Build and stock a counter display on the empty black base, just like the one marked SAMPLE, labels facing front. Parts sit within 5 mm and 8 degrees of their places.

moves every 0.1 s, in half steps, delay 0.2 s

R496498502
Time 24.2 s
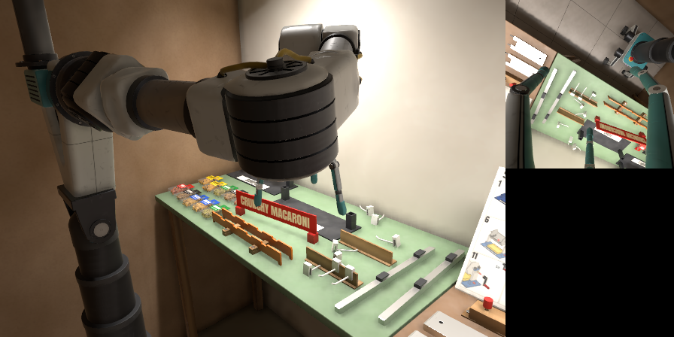C518 R522573427500600500436500577175t500404700i583548700m417548700e506515341

R496498502
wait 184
R499498501
R506500505500498500500
R522508514504492501500
R542518525507484501500
R567530536509476502500
R587542543511468502500e523536528
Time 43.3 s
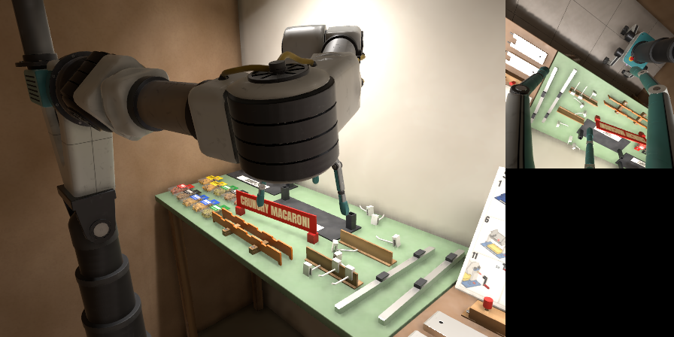C518 R524574428499600501435499576175t500404700i583548700m417548700e507515342

R605558551513462501500e529540539
R619572553511456499500e534544549
R626586554510450495500e537550560
R629598554507444495500e541552571
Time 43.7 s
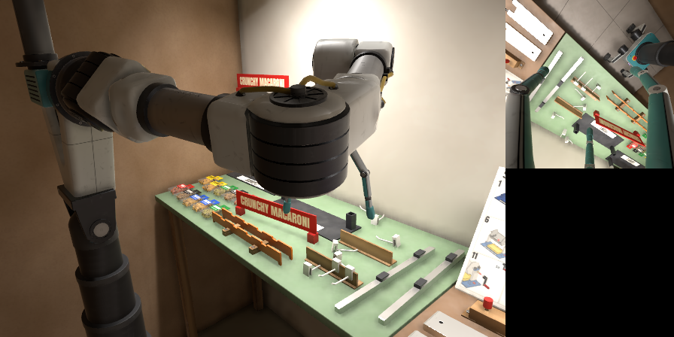C518 R538581435497600507423493563175t500404700i583548700m417548700e511522346

R627608549504440493500e541550580
R620612546500440492500e539546583
R611612538497440489500e534542582
R598606531494442489500e532536582
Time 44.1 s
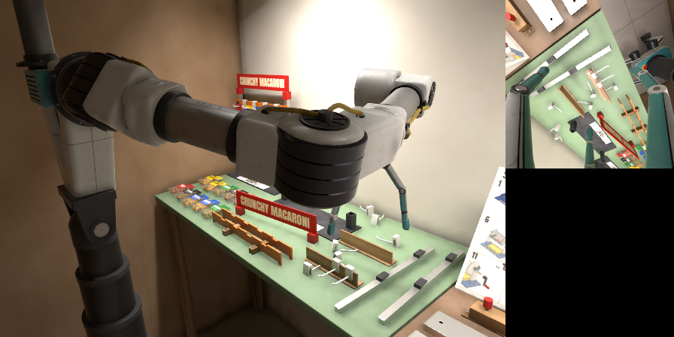C518 R559597443495599509407492537175t500404700i583548700m417548700e517530358

R583594524491446489500e526530576
R569578516491452489500e522522568
R554562511490460491500e516518557
R539544505493470493500e511514542
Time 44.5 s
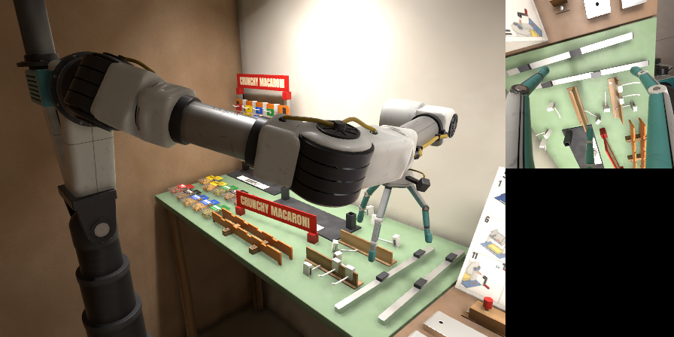C518 R575614448496600505400496507175t500404700i583548700m417548700e523536371

R523526504494480495500e507508528
hold
R501502501
hold
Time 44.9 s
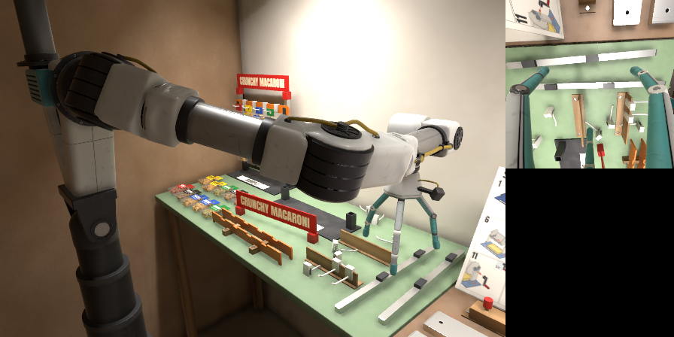C518 R581621449499600500400499491175t500404700i583548700m417548700e525538379

hold
hold
hold
hold
R496496499
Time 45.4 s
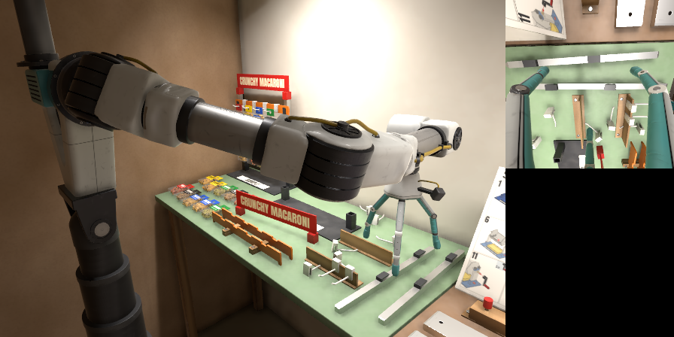C518 R582621449500600500401500490175t500404700i583548700m417548700e525538380

R494494500
hold
hold
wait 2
Rt500502500i498499500m502499500
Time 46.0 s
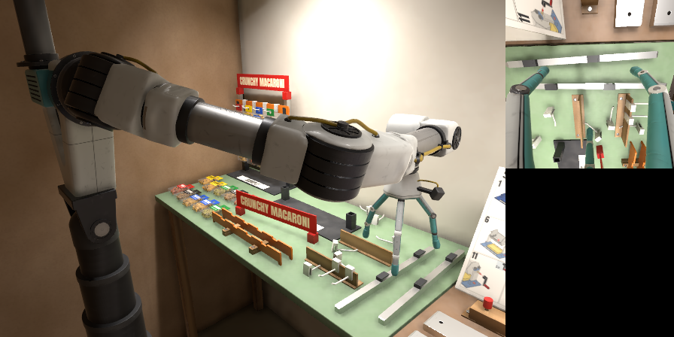C518 R581621449500600500401500490175t500404700i583548700m417548700e525538379

Rt500504500i496497501m504498501
Rt500521505i482490505m518490505
Rt500521505i482490505m518490505
Rt500521504i482490504m518490504
Rt500521503i482490503m518489503
Rt500519501i483490502m517490502
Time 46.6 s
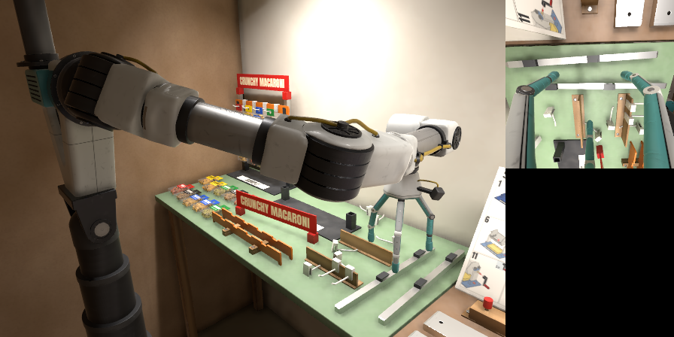C518 R581621449500600500401500490137t500426704i565538704m435538704e525538379

Rt500514500i486492501m514492501
Rt500509499i491495499m509495499
Rt500509499i494496499m506496499
Rt500508498i494497498m506497498
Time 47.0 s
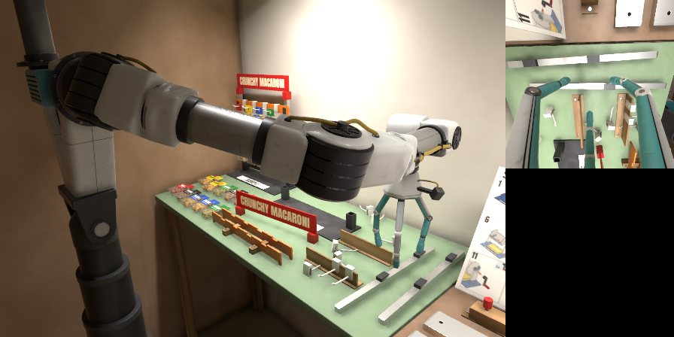C518 R581621449500600500401500490091t500448706i545526707m455526707e525538379

Rt500507498i494497498m506497498
Rt500506498i495497498m505497498
Rt500507498i495497498m505497498
Rt500507497i495497497m505497497
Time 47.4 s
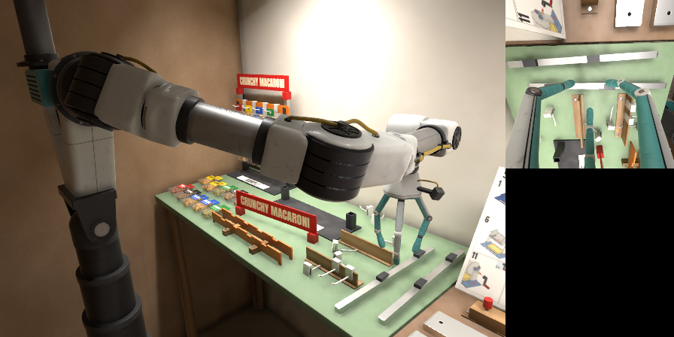C518 R581621449500600500401500490071t500459703i537522704m463521704e525538379

Rt500506497i495497497m505497497
Ri495497497m505497497
hold
hold
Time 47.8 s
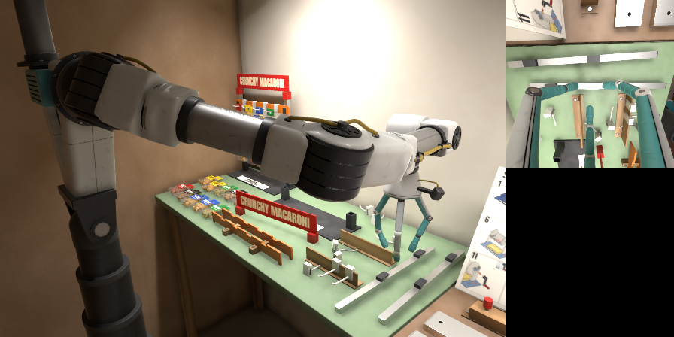C518 R581621449500600500401500490055t500468700i530517701m470517701e525538379

hold
hold
hold
hold
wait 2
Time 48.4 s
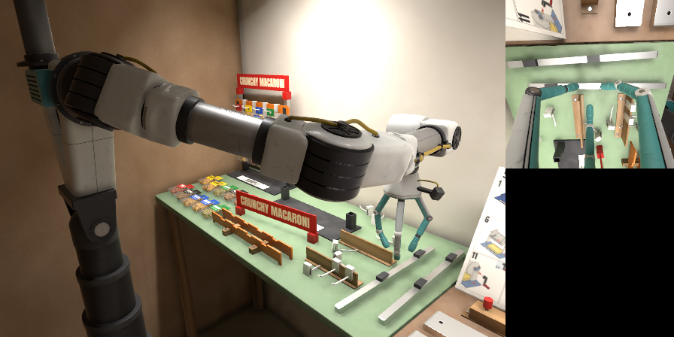C518 R581621449500600500401500490051t500469700i527516699m473516699e525538379

hold
hold
hold
hold
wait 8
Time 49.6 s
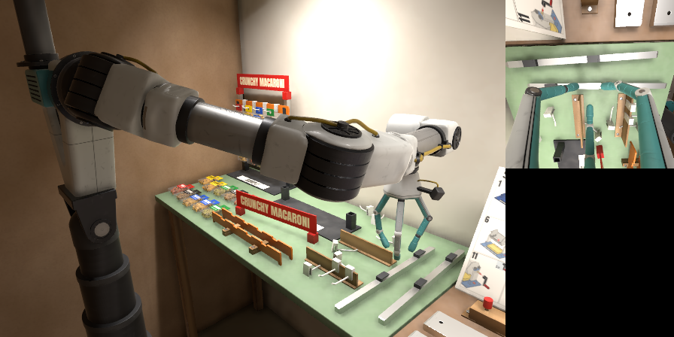C518 R581621449500600500401500490051t500469700i527516699m473516699e525538379

hold
hold
hold
hold
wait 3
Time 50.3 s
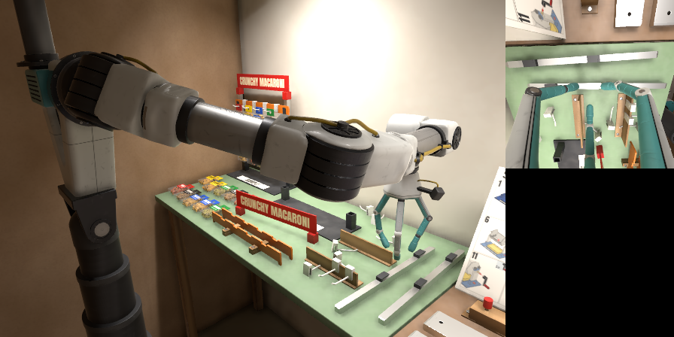C518 R581621449500600500401500490051t500469700i527516699m473516699e525538379

hold
hold
hold
hold
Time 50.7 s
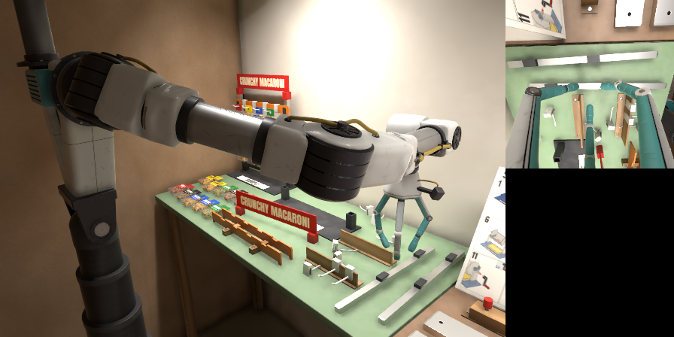C518 R581621449500600500401500490051t500469700i527516699m473516699e525538379

hold
hold
hold
hold
hold
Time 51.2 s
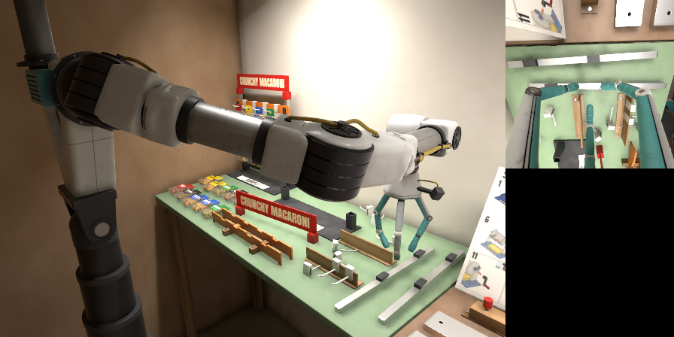C518 R581621449500600500401500490051t500469700i527516699m473516699e525538379

hold
hold
hold
hold
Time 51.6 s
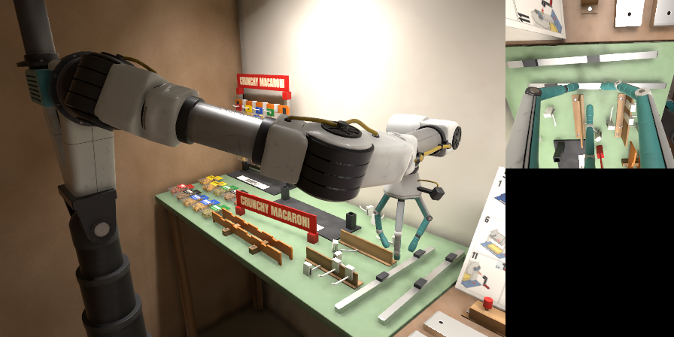C518 R581621449500600500401500490051t500469700i527516699m473516699e525538379

hold
hold
hold
hold
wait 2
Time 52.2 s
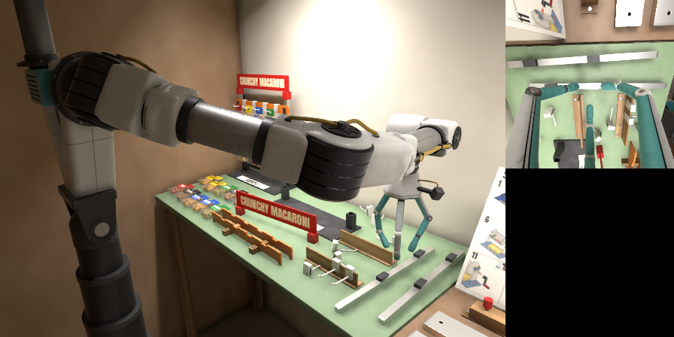C518 R581621449500600500401500490051t500469700i527516699m473516699e525538379

hold
hold
hold
hold
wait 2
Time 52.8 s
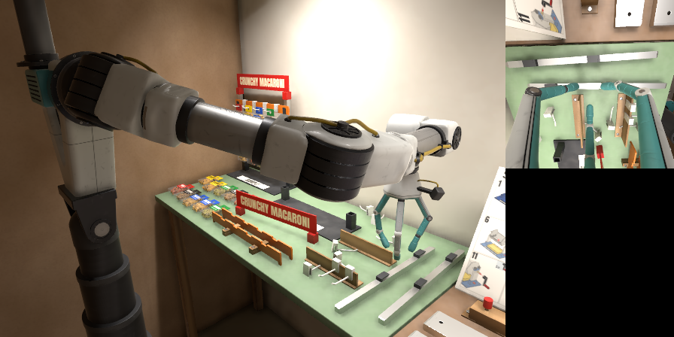C518 R581621449500600500401500490051t500469700i527516699m473516699e525538379

hold
hold
hold
hold
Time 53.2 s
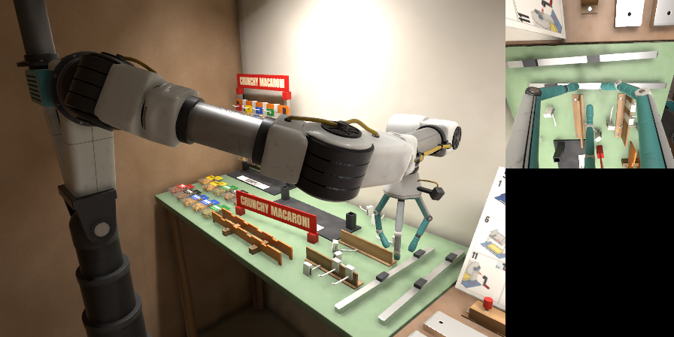C518 R581621449500600500401500490051t500469700i527516699m473516699e525538379

hold
R497500500
R497520500
R494542500
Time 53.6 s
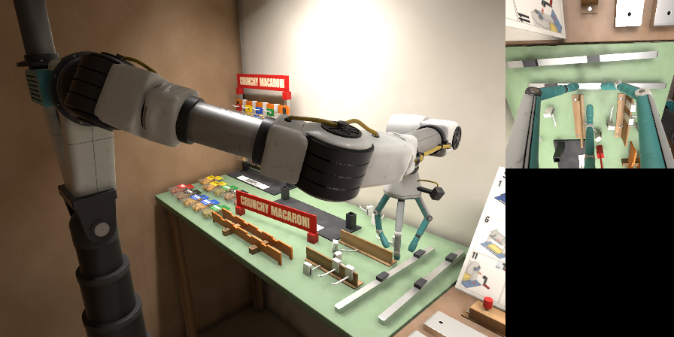C518 R581621449500600500401500490051t500469700i527516699m473516699e525538379

R494562500
R494570500501500499500
R495564503
R493552505
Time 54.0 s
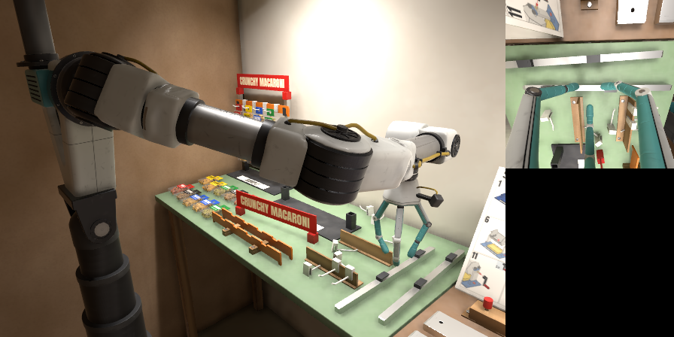C518 R581627449500600500401500490051t500469700i527516699m473516699e525540380

R495532503
hold
hold
hold
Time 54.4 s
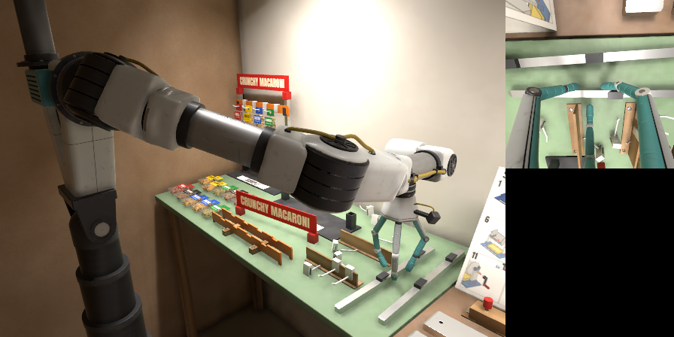C518 R581636449500600500401500490051t500469700i527516699m473516699e524544382

hold
hold
hold
hold
hold
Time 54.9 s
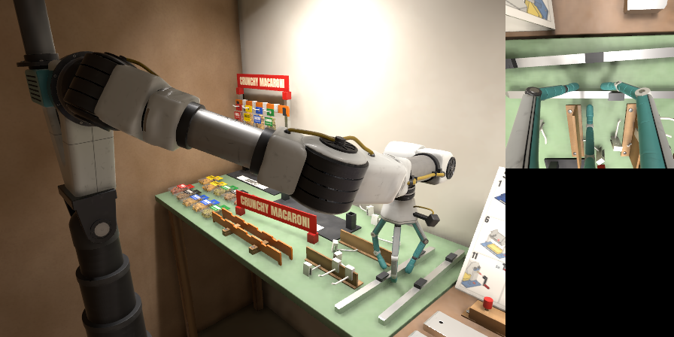C518 R581637449500600500401500490051t500469700i527516699m473516699e524544382

hold
hold
hold
hold
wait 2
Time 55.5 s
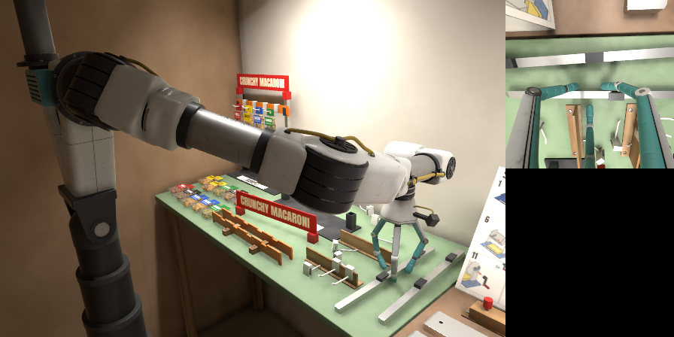C518 R581637449500600500401500490051t500469700i527516699m473516699e524544382

hold
hold
hold
hold
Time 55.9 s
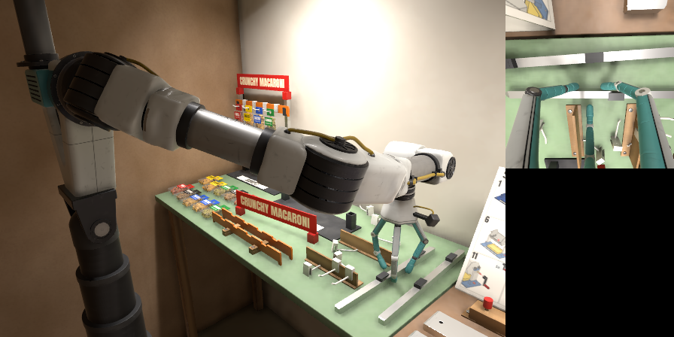C518 R581637449500600500401500490051t500469700i527516699m473516699e524544382

hold
hold
Rt500503500i498498500m509495501
Rm511493500
Rt500502500i498499500m512493499
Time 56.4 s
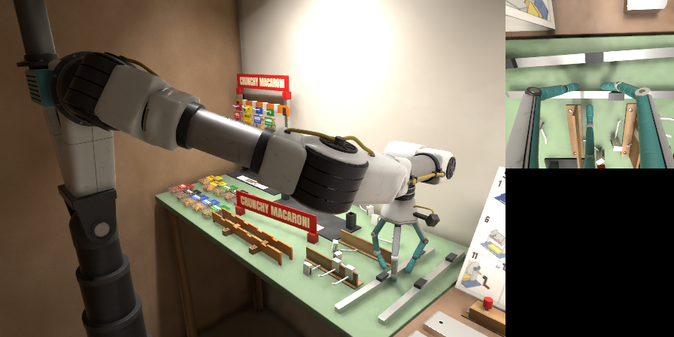C518 R581637449500600500401500490050t500469700i527516699m473516699e524544382

Rm513493498
Rm512493497
Rm512493497
Rm512493496
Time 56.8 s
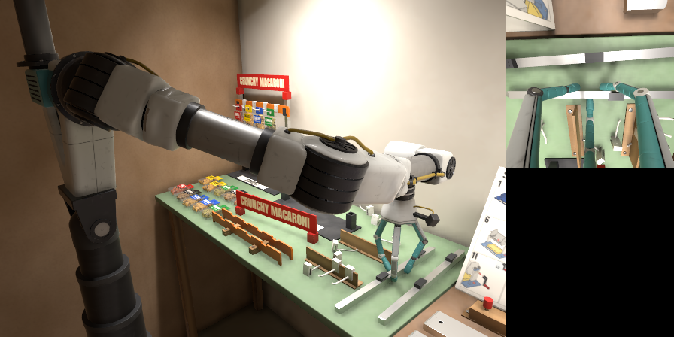C518 R581637449500600500401500490034t500471699i525515699m489507699e524544382

Rm512493496
Ri497502500
Rt500503499i495503500
Rt500504499i493504500
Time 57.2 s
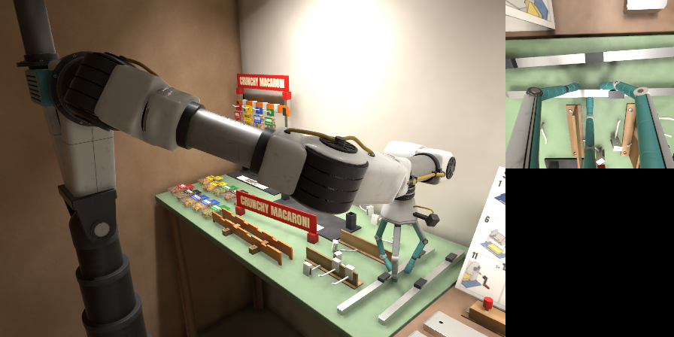C518 R581637449500600500401500490033t500470700i527513699m492504698e524544382

Rt500505499i492505500
hold
hold
R497498500
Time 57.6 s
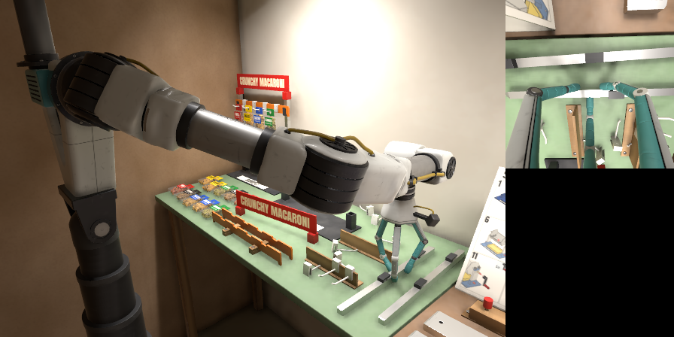C518 R581637449500600500401500490033t500471699i526515700m492505699e524544382

hold
hold
hold
hold
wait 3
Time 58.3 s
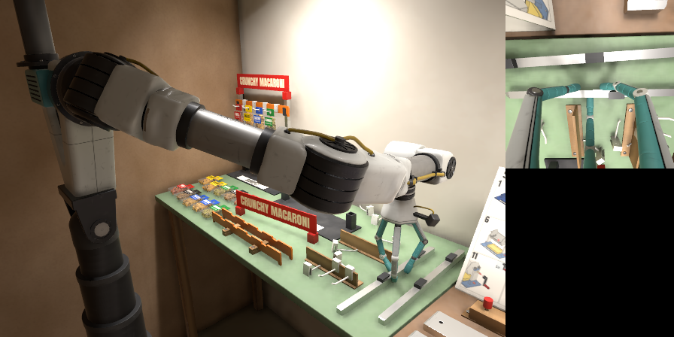C518 R581637449500600500401500490033t500472699i526515700m492506699e524544382

hold
hold
hold
hold
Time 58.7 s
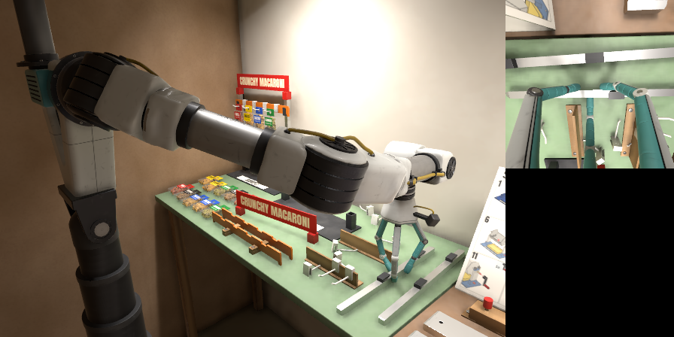C518 R581637449500600500401500490033t500472699i526515700m492506699e524544382

hold
hold
hold
hold
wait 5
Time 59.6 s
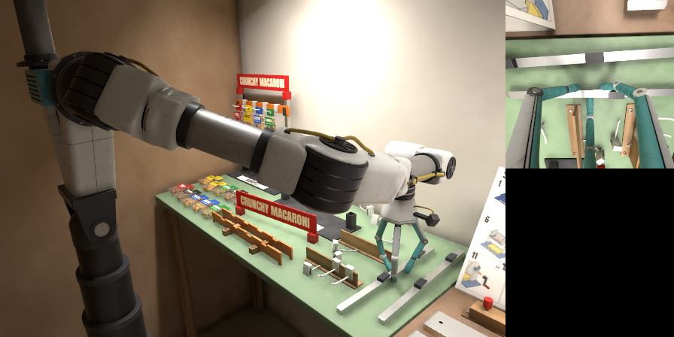C518 R581637449500600500401500490033t500472699i526515700m492506699e524544382

hold
hold
hold
hold
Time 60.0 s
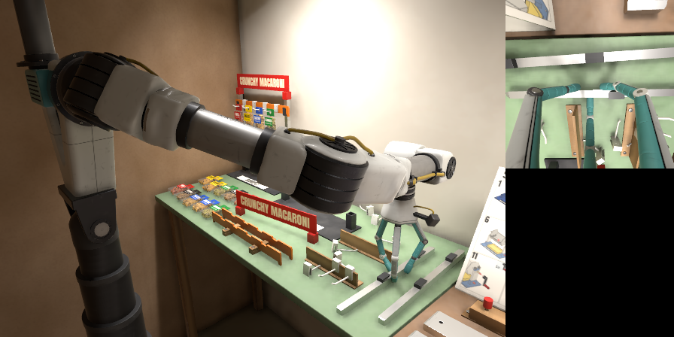C518 R581637449500600500401500490033t500472699i526515700m492506699e524544382

hold
hold
hold
hold
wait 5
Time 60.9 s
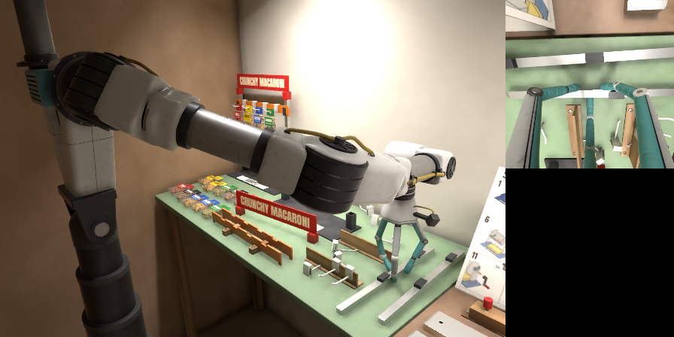C518 R581637449500600500401500490033t500472699i526515700m492506699e524544382

hold
hold
hold
hold
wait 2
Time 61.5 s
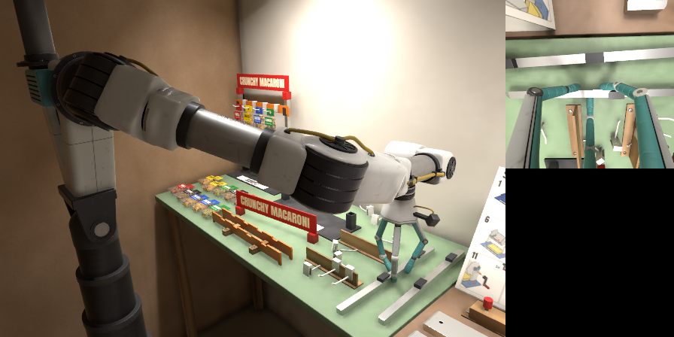C518 R581637449500600500401500490033t500472699i526515700m492506699e524544382

hold
hold
hold
hold
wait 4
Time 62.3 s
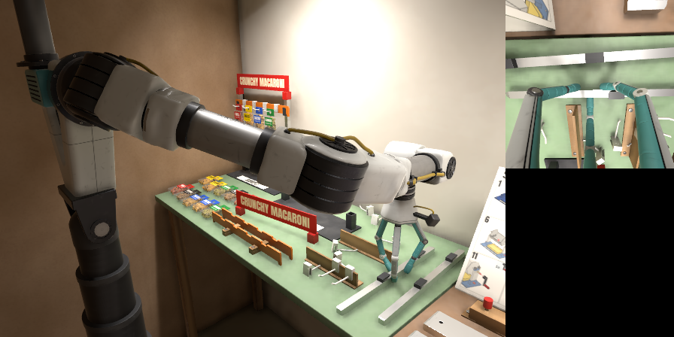C518 R581637449500600500401500490033t500472699i526515700m492506699e524544382

R497474500
R496448502
R492420503506498500500
R483406507513494498500
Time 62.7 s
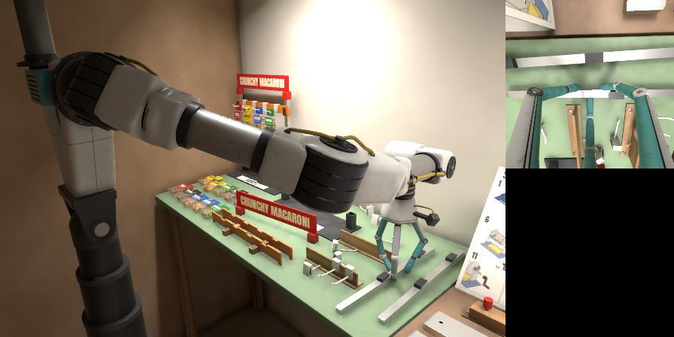C518 R581636449500600500401500490033t500472699i525515700m491506699e524544382

R468396512527488497500
R456390519541480493500
R441376527555474493500
R431366532565470491500
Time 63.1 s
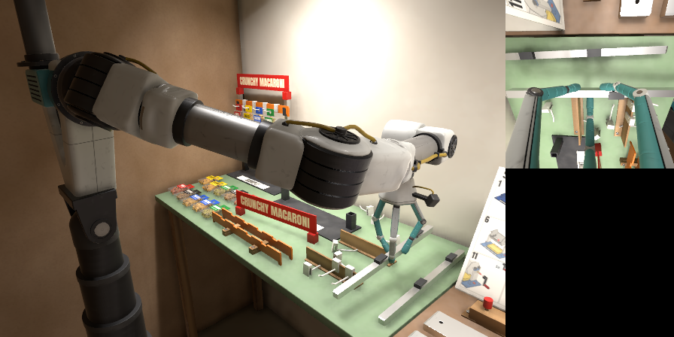C518 R578622451501600509401503486033t500472699i525516700m491506699e524539376

R426358535570468490500
R423354538574466489500
R424354540574466489500
R426356544576466487500
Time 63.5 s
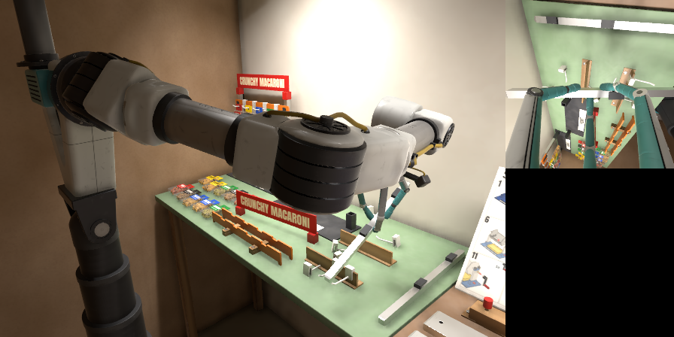C518 R568601458502591541405515473033t500472699i525516700m491506699e517532357

R428358551576468487500
R428366559573472485500
R432376570570478482500
R431390583564484479500
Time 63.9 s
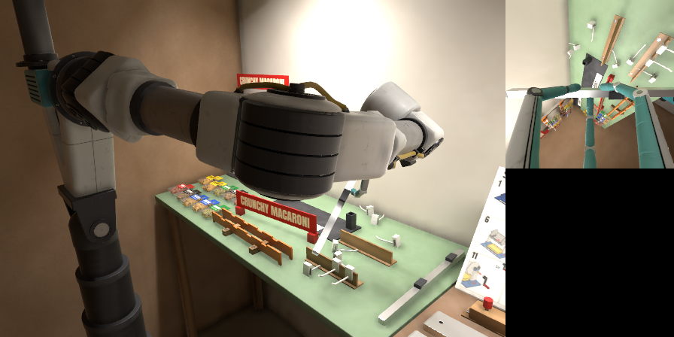C518 R555578467496568574412533465033t500472699i525516701m491506699e507521342

R432408600557492478500
R431426613550498475500
R431444629542508474500
R432462643534516471500
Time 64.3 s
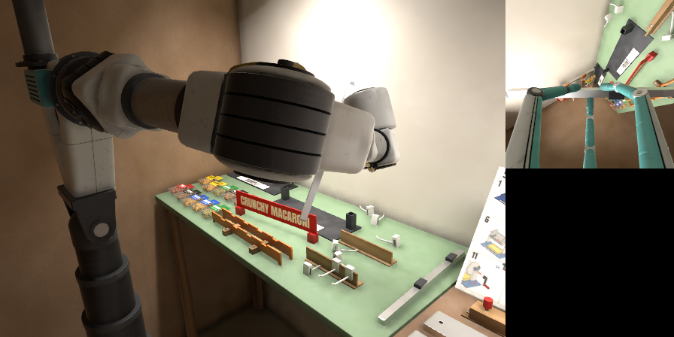C518 R544559482495540592420554472033t500472699i525516701m491506699e504515338

R435478654525524472500
R437488664520532469500e558616606
R439498671514538469500e566624639
R437508672510542471500
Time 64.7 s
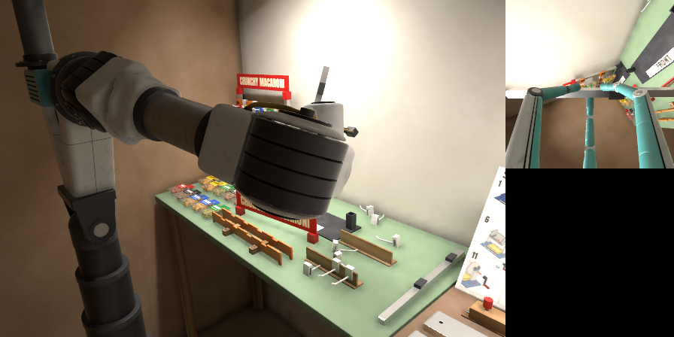C518 R536553503507523597428569489033t500472699i525516701m491506699e508527344

R437518672507544471500
R442522670504544471500
R442524670504546471500
R444524670506550473500
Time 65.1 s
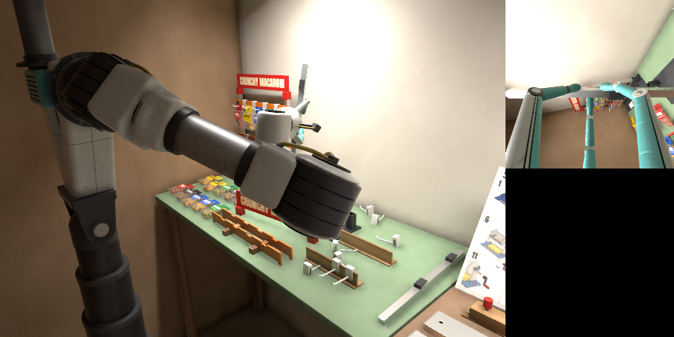C518 R529555530531514594440579508033t500472699i525516701m491506699e518547370

R448526663506556476500
R455526653506558481500e411588750
R463526628505554486500
R470526602504548490500
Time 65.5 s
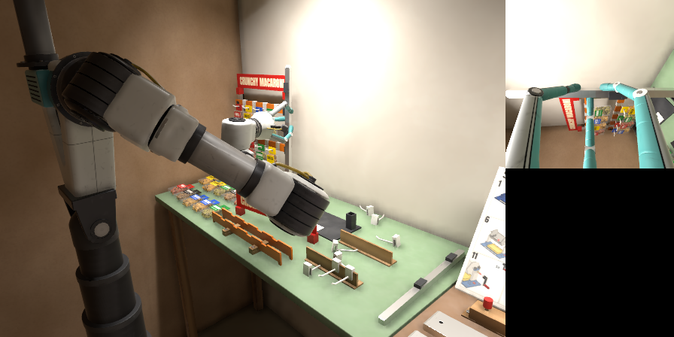C518 R523559556556506583456587523033t500472699i525516701m491506699e515569409

R480532571504536493500
R484540548504526496500
R492546527503516497500
R495544514
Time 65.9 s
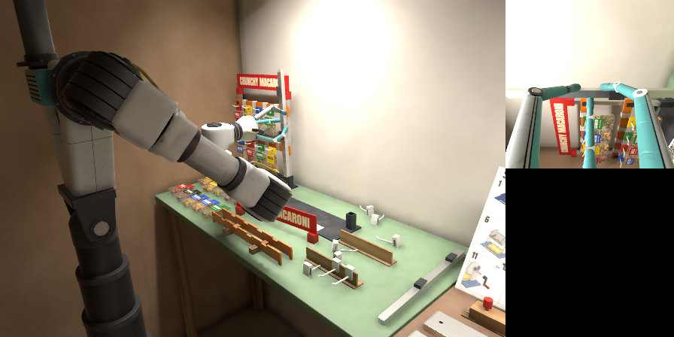C518 R520563571575501566468588535033t500472699i525516701m491506699e501577440

R497530506
hold
hold
hold
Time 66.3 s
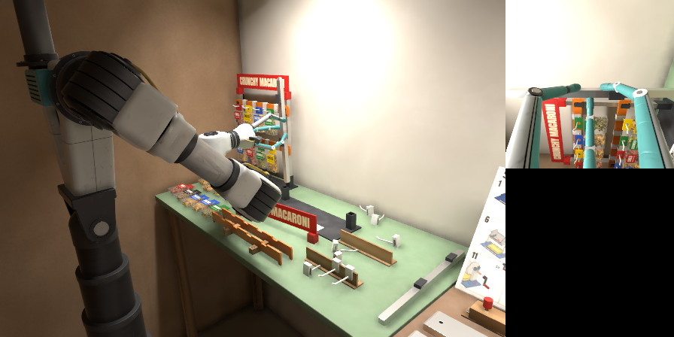C518 R520570573578499562471588537033t500472699i525516701m491506699e496579445

hold
hold
hold
hold
hold
